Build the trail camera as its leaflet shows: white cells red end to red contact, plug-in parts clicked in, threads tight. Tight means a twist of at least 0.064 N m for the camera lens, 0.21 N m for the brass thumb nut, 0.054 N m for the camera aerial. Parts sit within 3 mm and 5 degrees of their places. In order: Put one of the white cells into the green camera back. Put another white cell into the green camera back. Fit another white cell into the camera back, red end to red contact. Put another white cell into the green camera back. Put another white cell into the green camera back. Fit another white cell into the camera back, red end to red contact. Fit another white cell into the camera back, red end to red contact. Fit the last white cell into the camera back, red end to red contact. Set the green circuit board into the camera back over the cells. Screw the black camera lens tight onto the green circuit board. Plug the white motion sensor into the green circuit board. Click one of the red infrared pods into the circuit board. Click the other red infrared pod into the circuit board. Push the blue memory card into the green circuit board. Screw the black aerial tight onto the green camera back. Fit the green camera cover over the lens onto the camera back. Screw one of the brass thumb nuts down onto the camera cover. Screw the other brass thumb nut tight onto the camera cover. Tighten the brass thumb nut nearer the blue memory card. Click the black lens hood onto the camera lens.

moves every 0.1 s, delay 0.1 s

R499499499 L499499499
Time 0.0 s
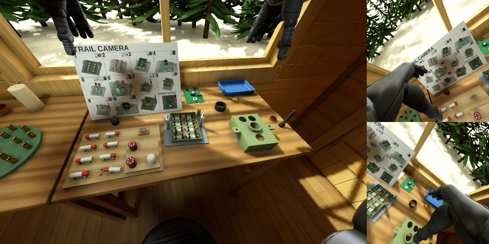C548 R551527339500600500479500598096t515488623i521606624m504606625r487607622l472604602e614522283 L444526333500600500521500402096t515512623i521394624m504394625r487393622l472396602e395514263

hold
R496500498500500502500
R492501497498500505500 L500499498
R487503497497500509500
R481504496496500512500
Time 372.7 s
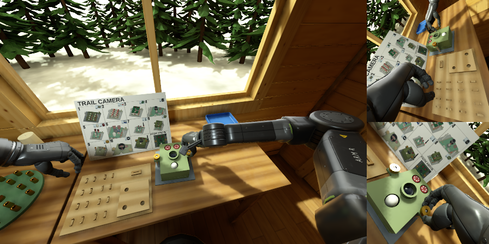C541 R508623340499600500450499587016t510530624i525561625m505562626r490542556l478541551e599563313 L410601305499600500426500432013t515467625i524439626m507439626r490459566l478461559e363557219

R500498500500520499500t513532487i496485494
R500498501500518499500
R500498501500514500500
R500498500500510500500t515532487m500485493
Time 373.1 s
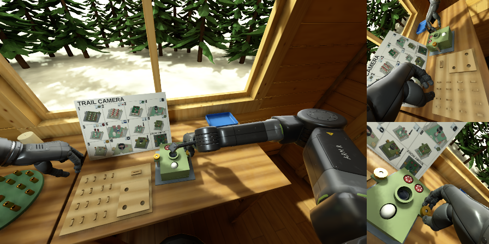C541 R508623340500600501473499596016t509530624i525561625m505562626r490543556l478541551e593564317 L410601305499600500426500432013t515467625i524439626m507439626r490459566l478461559e363557219

R501498500500508500500
R501499500500497500500t517532487
hold
hold
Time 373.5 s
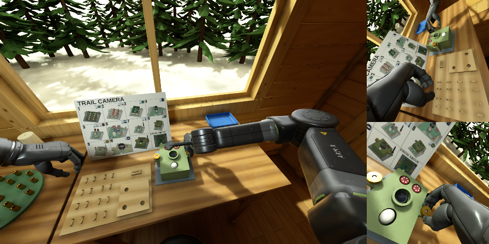C541 R508623340499600501481499598016t508530624i524561625m506562626r490543556l478541551e592565317 L410601305499600500426500432013t515467625i524439626m507439626r490459566l478461559e363557219

R500499500t517532487i497484494
hold
Rt509517496i498492498m500492497
R500499500500500500500t499500500i499500500m500499500
Rt500499500i499501500m500501500
Rt501499500i500502500m500502500
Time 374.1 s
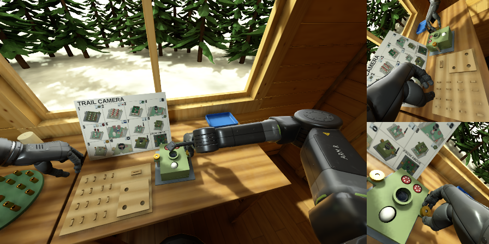C541 R508623340499600501478499598019t508528624i525562626m506563626r490543556l478541551e593565317 L410601305499600500426500432013t515467625i524439626m507439626r490459566l478461559e363557219

R501497499500501500500t502499500i500502500m500502500
R501491499t502498500i500503500m500503500
R501481500t504493500i500508500m500507500r500498504l500500502
R501470500t505489500i500513500m500512500l500499503
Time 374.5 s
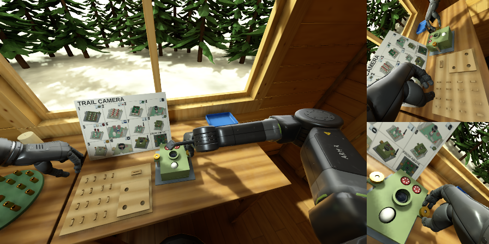C541 R508621340499600501479499598025t510525624i524565626m506566626r490543556l478541551e593565317 L410601305500600500426500432013t515467625i524439626m507439626r490459566l478461559e363557219

R504460503500499500500t504486500i499516500m500515500r500498507l501498506e504476498
R509452509499497500500t502485500i499517500m500517500l500499504
R517462520499496500500t501489500r500500504l500500503
R528487533500495499500m500506499r500500502l500500502
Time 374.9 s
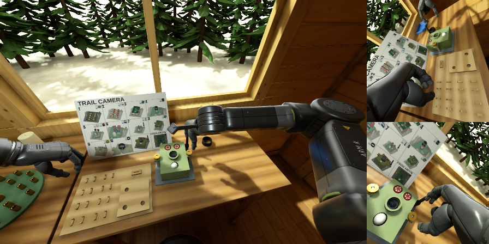C541 R510603343499600501476499597061t514509625i524585626m506585626r490540563l478540557e596556316 L410601305500600500426500432013t515467625i524439626m507439626r490459566l478461559e363557219

R535512540500494499500r500500502
R536529541499494500500l500500501
R533538538500494500500r500500501l500500501
R530541535501494500500e512513490
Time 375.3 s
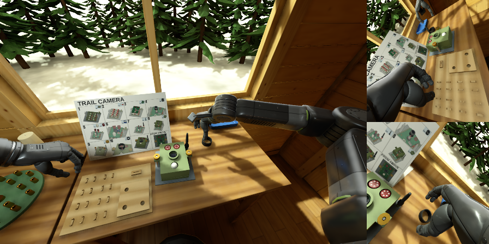C541 R524610359500600499469501595069t515505625i523588626m506588625r490540565l478540558e605558309 L410601305499600500426500432013t515467625i524439626m507439626r490459566l478461559e363557219

R526540531501495500500
R522537525500496500500
R515532517500497500500l501499501
R508527509
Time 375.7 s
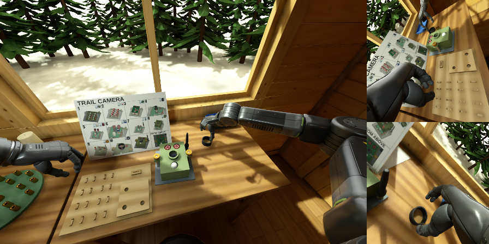C541 R534626371501600499462501592069t515505625i523588626m506589625r490540566l478540559e609563306 L410601305499600500426500432013t515467625i524439626m507439626r490459566l478461559e363557219

R503518503501499500500
R501508500
hold
hold
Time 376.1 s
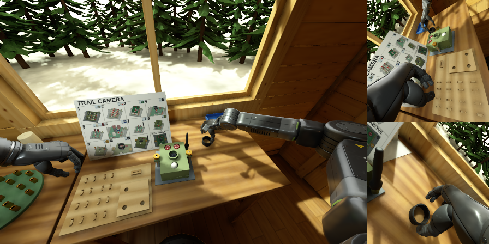C541 R536633373501600500460500592069t515505625i523588626m506589625r490540566l479539560e608567306 L410601305499600500426500432013t515467625i524439626m507439626r490459566l478461559e363557219

R501505499500500501500
R502512499
R502516499
R501514500
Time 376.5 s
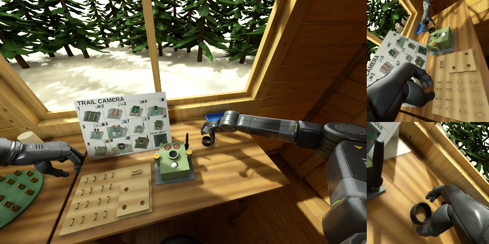C541 R536636373500600500460500592069t515505625i523588626m506589625r490540566l479539560e608568306 L410601305499600500426500432013t515467625i524439626m507439626r490459566l478461559e363557219

R500509499
hold
hold
hold
R501499500500499500500t500504500i500497500m500495500
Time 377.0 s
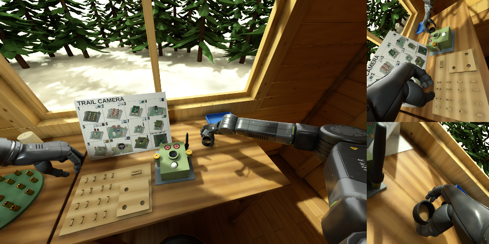C541 R536640373500600500460500592069t515505625i523588626m506589625r490540566l479539560e608570306 L410601305499600500426500432013t515467625i524439626m507439626r490459566l478461559e363557219

hold
Rt500504500i500497500m500495500
Rt500504500i500496500m500495500
Rt500504500m500495500
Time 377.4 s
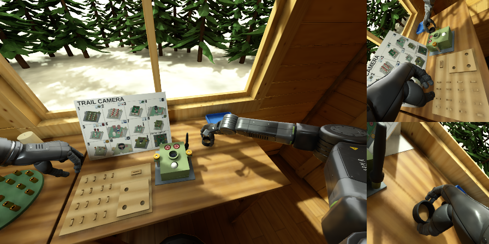C541 R536640373500600500460500591060t515509625i523585626m506583625r490540566l479539560e608570306 L410601305499600500426500432013t515467625i524439626m507439626r490459566l478461559e363557219

Rt500504500i500496500m500495500
Rt500504500i500496500m500495500
Rt500499500i500496500m500501500
Ri500495500m500501500
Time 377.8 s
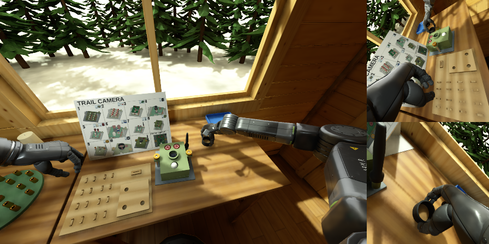C541 R536640373500600500460500591053t515511625i523580626m506579626r490540566l479539560e608570306 L410601305499600500426500432013t515467625i524439626m507439626r490459566l478461559e363557219

Ri500498500
Rt501512499i500496499m500494499r500500499l500501499
Rt502525496i499491498m500488497r500500497l500500497
Rt502532493i499486497m500485496l501500497
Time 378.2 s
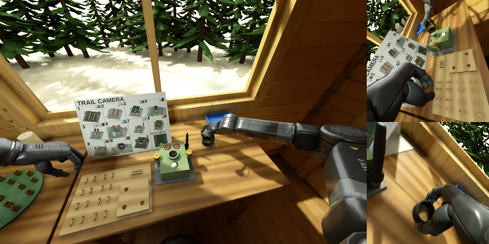C541 R536640373500600500460500591051t515512624i524578625m506578625r490540565l479539559e608570306 L410601305499600500426500432013t515467625i524439626m507439626r490459566l478461559e363557219

Rt502530494i499485498r500500497l501500497
R500498500t502531493i498483497m500483496r500500497l501501497
R500492500
R500483499r500500497l500500498e501492500
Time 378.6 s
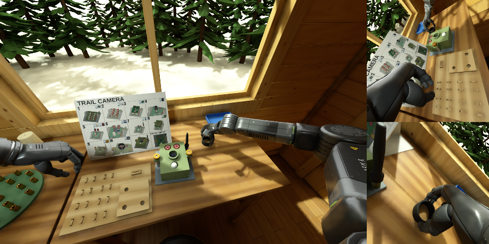C541 R536639373500600500460500591049t515513624i524577625m506577625r490540561l479540555e608570306 L410601305499600500426500432013t515467625i524439626m507439626r490459566l478461559e363557219

R500470499l500500498e503486499
R499459498r500501497l500500498e505482498
R492449493500498500500e502480500
R484444486500497500500l500501499
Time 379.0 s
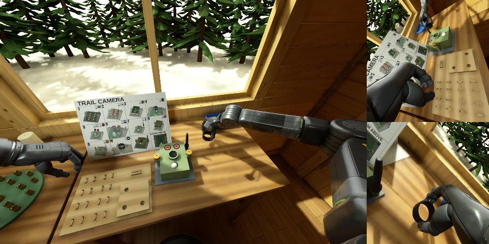C541 R536628373500600500460500592049t515513624i524577625m506577625r490540558l479540553e609565305 L410601305499600500426499432013t515467625i524439626m507439626r490459566l478461559e363557219

R474446479500496500500r499501499l500501499
R465454472500496500500
R458462468500496500500
R454469464500496500500r500501499l500501499e477483517
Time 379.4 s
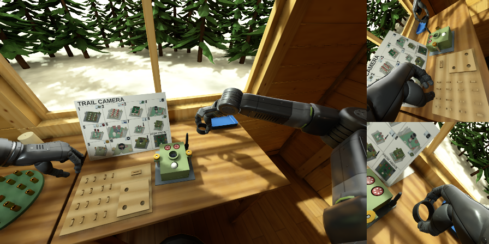C541 R523605363500600501454499589049t515513624i524577625m506577625r490542557l478541552e607557307 L410601305499600500426499432013t515467625i524439626m507439626r490459566l478461559e363557219

R452478462499495500500e472484519
R451486461499495500500e468488520
R452499462500496500500e462496521
R455513464500496500500e460503520
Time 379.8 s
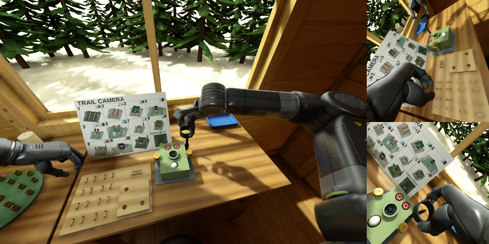C541 R502596347500600500449500586049t515513624i524577625m506577625r490542556l478542551e596551315 L410601305499600500426500432013t515467625i524439626m507439626r490459566l478461559e363557219

R468530474499497500500e469513515
R482540485500498500500e482520509
R494538493500498501500e492521503
R499529497500499501500e498516501
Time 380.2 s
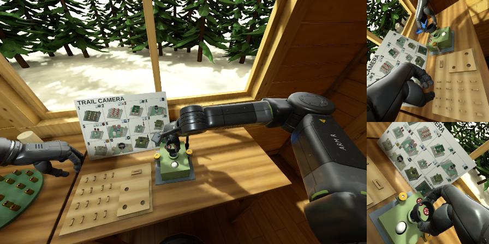C541 R490610337501600500445500584049t515513624i524577625m506577625r490542556l478542551e584555321 L410601305500600500426500432013t515467625i524439626m507439626r490459566l478461559e364557219

R502515500
hold
R501499500
hold
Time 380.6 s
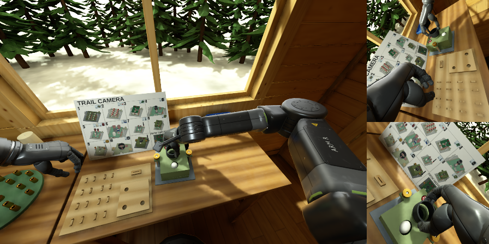C541 R490615337500600500445500583049t515513624i524577625m506577625r490542556l478542551e583560322 L410601305500600500426500432013t515467625i524439626m507439626r490459566l478461559e363557219

hold
R503500500
R504501500
R503503500
R502504500
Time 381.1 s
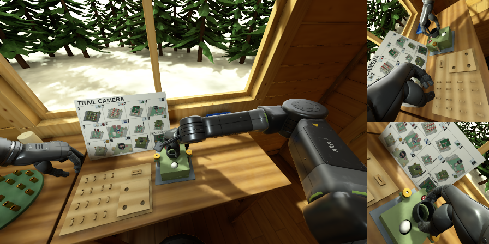C541 R490616337500600500445500583049t515513624i524577625m506577625r490542556l478542551e584560321 L410601305500600500426500432013t515467625i524439626m507439626r490459566l478461559e363557219

R501504500
R501504500
R501504500
R501504499
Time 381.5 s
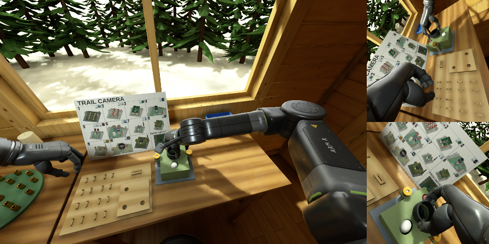C541 R490618338500600500445500583049t515513624i524577625m506577625r490542556l478542551e584561321 L410601305500600500426500432013t515467625i524439626m507439626r490459566l478461559e363557219

R501505499
R501505500
R501504500
R501504499
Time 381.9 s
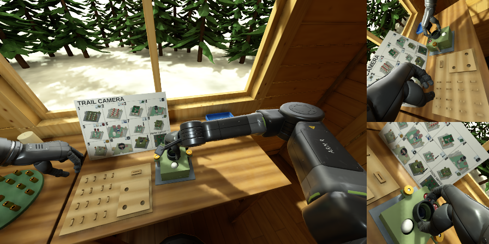C541 R490620338500600500445500583049t515513624i524577625m506577625r490542556l478542551e583563321 L410601305500600500426500432013t515467625i524439626m507439626r490459566l478461559e363557219

hold
R501499500
hold
hold
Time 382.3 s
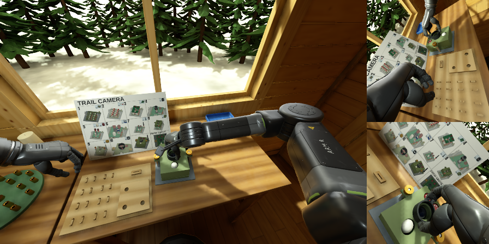C541 R490621338500600500445500583049t515513624i524577625m506577625r490542556l478542551e583563322 L410601305500600500426500432013t515467625i524439626m507439626r490459566l478461559e363557219

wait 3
Rt503524496i499488498m499488497
R501499499500499500500t501508499i500496499m500496499
R501499499500500500500t500499500i500501500m500501500
Ri500501500
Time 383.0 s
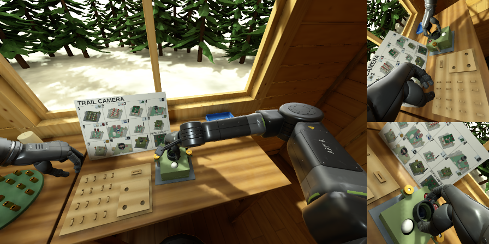C541 R490621338500600500444500583050t515512624i524578625m506578625r490542556l478542551e583563321 L410601305500600500426500432013t515467625i524439626m507439626r490459566l478461559e363557219

R501495499t500499500i500502500m500502500
R501490499t500498500i500502500m500502500
R502487500t500495500i500505500m500506500r500499501l500499501
R502488500t500494500i500508500m500508500r500497503
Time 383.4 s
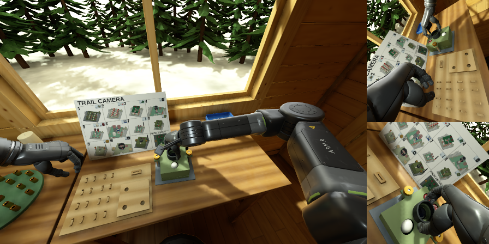C541 R490620337500600500445500583054t515510624i524580625m506580625r490542556l478542551e583562321 L410601305500600500426500432013t515467625i524439626m507439626r490459566l478461559e363557219

Rt500496500r500498506l501498505
R501497499l501499504
Rr500500503
Rt500501500r500500502l501499503
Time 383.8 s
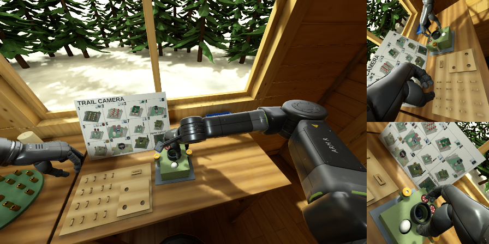C541 R491616337500600500445500583068t515505624i524588625m506588625r490540561l479540555e584561321 L410601305500600500426500432013t515467625i524439626m507439626r490459566l478461559e363557219

R501499500t500503500i500497500m500497500r500500504l500499504
R501499501t500509500i500491500m500492500
R500499501500499500500t500512500i500488500m500488500
Rt500503500i499498500m500499500
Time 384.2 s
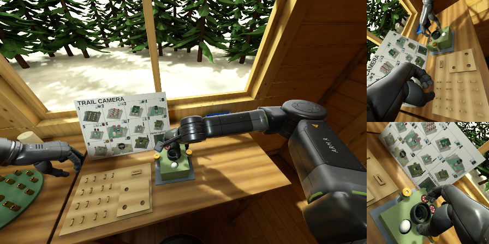C541 R490616338500600500445500583061t515508624i524584625m506585625r490540565l478539559e584560321 L410601305500600500426500432013t515467625i524439626m507439626r490459566l478461559e363557219

R501499500500501500500t501509499i499496500m500496499r500500498l501501499
Rt500502500i500497500m500497500r500500501l501500500
R501500500t500499500i501500500m500499500r500500501
R501502500t500505500i500497500m500497500r500501500
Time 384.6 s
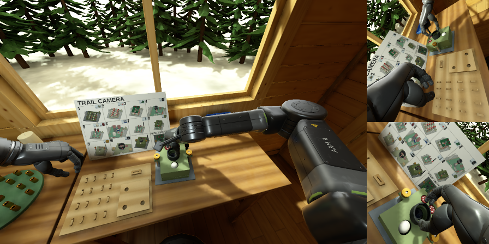C541 R490616338500600500445500584044t515518624i523577625m506578625r490540565l479539559e583560322 L410601305500600500426500432013t515467625i524439626m507439626r490459566l478461559e363557219

R501504499t500501500i500499500m500499500r500501500
R501505499t500505500i499497500m500497500r500500499
R502505499t500499500i500501500m501500500r500500501
R502507500i500501500
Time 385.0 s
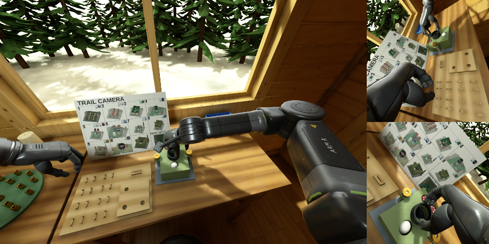C541 R490617338500600500445500584042t515518624i524575625m506576625r490541566l479539559e583561322 L410601305500600500426500432013t515467625i524439626m507439626r490459566l478461559e363557219

R502509500
R502511500
R502513500i500499500m499500500
R503515500
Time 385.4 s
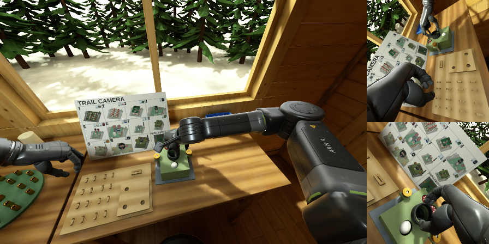C541 R490617338500600500445500584044t514517624i524576625m507576625r490541566l479539559e583562322 L410601305500600500426500432013t515467625i524439626m507439626r490459566l478461559e363557219

R503517500t501503501i500498500m500498500r500500499
R503519500t502508500i500497499m500496499r500500498l500501498
R503521500t502513499i500495499m500494499r500500497l500500497
R504524501r500500497l501500497
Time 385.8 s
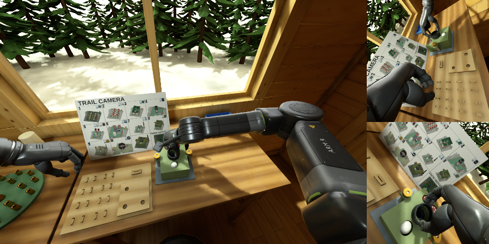C541 R490617339501600499445501584043t513517624i524574625m506575625r490541566l479539559e582562323 L410601305499600500426500432013t515467625i524439626m507439626r490459566l478461559e363557220

R501501503500500500500t503511499m500495499r500500497l501500498
Rr500500497l501501498
Rt502509500i499495500m500494499r500500497l500500498
Rt501505500i499496500m500495499r500500497l500500498
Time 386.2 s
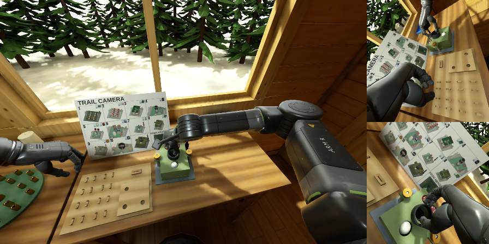C541 R490617338502600498445503584030t515526623i524571625m506572625r490540562l479540555e582561322 L410601305500600500426500432013t515467625i524439626m507439626r490459566l478461559e363557219

Rt500504500i500496500r500500497l500500498
Rt500504499i500495499m500494499l500501498
Rt499488501i500505500m500505501r500500507l500499506
R501499498t499486502i500507500m500507501r499502506l500499507
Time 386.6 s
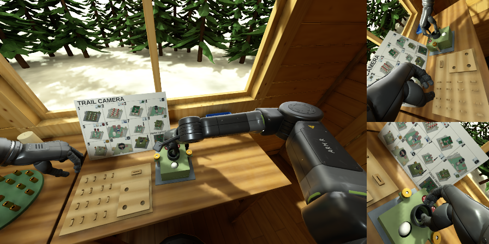C541 R490618339501600499445501584023t516532623i524570625m506570625r490540558l479540553e583562322 L410601305500600500426500432013t515467625i524439626m507439626r490459566l478461559e363557219

Ri500508501m500507501r500500506
Ri500503500m500503500r500500502
Ri500499500m500499500
Rt500496500
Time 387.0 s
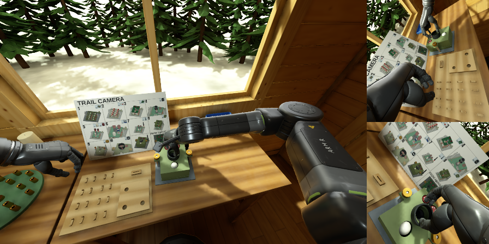C541 R490618338501600499445501584041t515521624i524577626m506577626r490541565l479539559e582562322 L410601305500600500426500432013t515467625i524439626m507439626r490459566l478461559e363557219

hold
Rt501496500
hold
Rt501496500
Rt500495501i500501500m500501500
R501497499t500488500i500506500m500507500
R501495499t500482500i500511500m500511500
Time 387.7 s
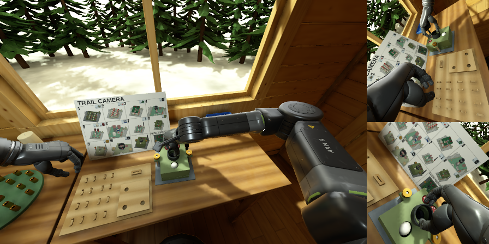C541 R489617338501600499445501584042t515519624i524576625m506576626r490540566l479539560e582562322 L410601305500600500426500432013t515467625i524439626m507439626r490459566l478461559e363557219

R502495499t501480499
R502496499t500491500
R502497499t500502500
R502498499501500501500t499506501
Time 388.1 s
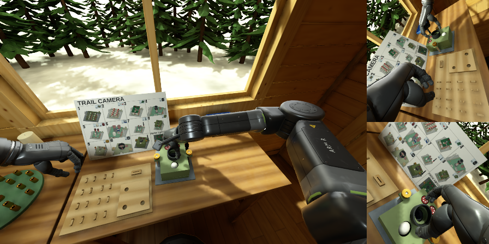C541 R490616338501600499445501583070t515501624i524586625m506586625r490540566l479539560e583561322 L410601305500600500426500432013t515467625i524439626m507439626r490459566l478461559e363557219

R503499499
R503500499501500501500
R503500499t500501500
hold
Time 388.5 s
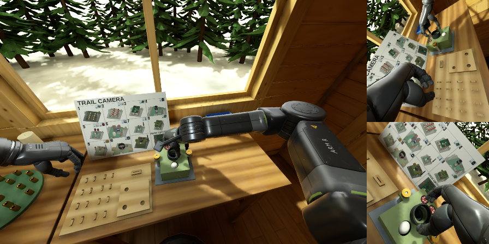C541 R490616338500600500445499584065t515507625i524587625m506587625r490540566l479539560e584562321 L410601305500600500426500432013t515467625i524439626m507439626r490459566l478461559e363557219

hold
Rt500499500i500499500m500499500
R501497499t500505500i500495500m500495500
R501495499t500509500
R502494498i500495500m500495500
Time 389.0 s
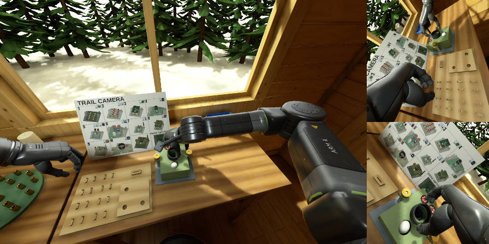C541 R490615338500600500445499583059t515509625i524583625m506584626r490540566l479539560e584562321 L410601305500600500426500432013t515467625i524439626m507439626r490459566l478461559e363557219

R503496497t500503500i500495500m500495500
R504498496i500499500m500498500
R504499496t501509499i500495500m500495499r500500499l500500499
R503501497t500501500i500499500m500499500r500500501l501500500
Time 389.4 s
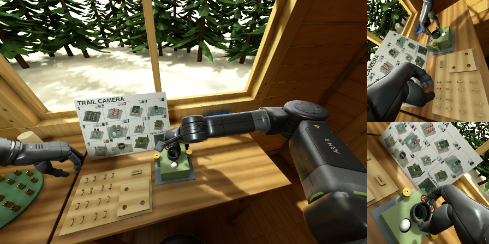C541 R491614337500600500445499583049t515515625i524579625m506579626r490540566l479539560e585561321 L410601305500600500426500432013t515467625i524439626m507439626r490459566l478461559e363557219

R502504498i500499500l501500500
R501505499r500500501l500500501
R501505500
R501504500
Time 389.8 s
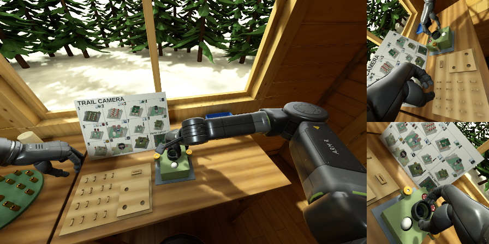C541 R491616336500600500445499583046t515516625i524577625m506578625r490540567l479539560e585562321 L410601305500600500426500432013t515467625i524439626m507439626r490459566l478461559e363557219

R501504500
R501505499
R502507499e500500500
hold
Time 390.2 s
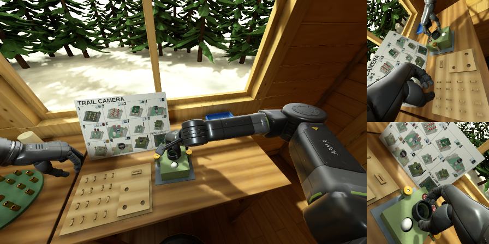C541 R491617337499600501445498583047t515516625i524577625m506578625r490540567l479539560e585563321 L410601305500600500426500432013t515467625i524439626m507439626r490459566l478461559e363557219

R501499500500500500500
R501499499499500499500
R501500500
R502500500499500500500
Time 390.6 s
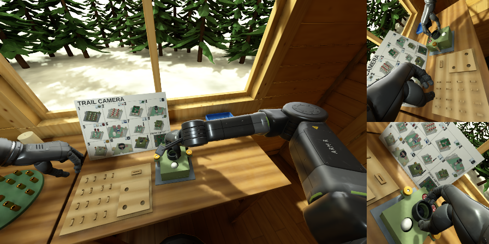C541 R491617336499600502445498583047t515516625i524578625m506578625r490540567l479539560e585562321 L410601305500600500426500432013t515467625i524439626m507439626r490459566l478461559e363557219

R502500499
hold
hold
hold
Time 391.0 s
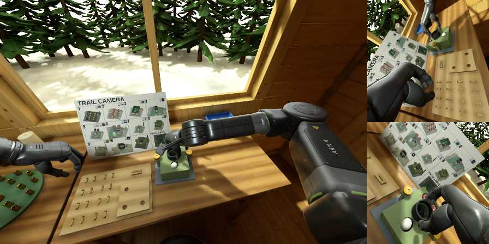C541 R491617336499600501445498584047t515516625i524578625m506578625r490540567l479539560e585562321 L410601305500600500426500432013t515467625i524439626m507439626r490459566l478461559e363557219

R501498500498500499500
R500496501
R498496503m500499500
R498497504499500500500
R499499504
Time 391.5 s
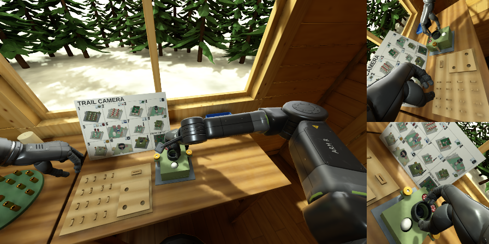C541 R491616337500600499445501583047t515516625i524578625m506578625r490540567l479539560e584561321 L410601305500600500426500432013t515467625i524439626m507439626r490459566l478461559e363557219

R500501502
R501503500
R502503499
R502502498
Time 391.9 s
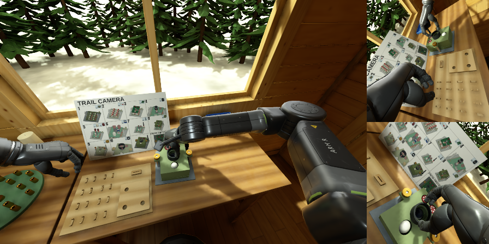C541 R490617338500600499445501583047t515516625i524578625m506577625r490540567l479539560e583562321 L410601305500600500426500432013t515467625i524439626m507439626r490459566l478461559e363557219

R502502498
hold
R502502499t500500499
hold
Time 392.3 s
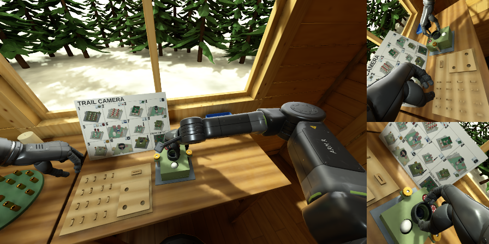C541 R490617337500600499445501583047t515516625i524578625m506578625r490540567l479539560e584562321 L410601305500600500426500432013t515467625i524439626m507439626r490459566l478461559e363557219

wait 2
R502500499
R502499498t500500501i500499500
R502499498
R502499498t500500501
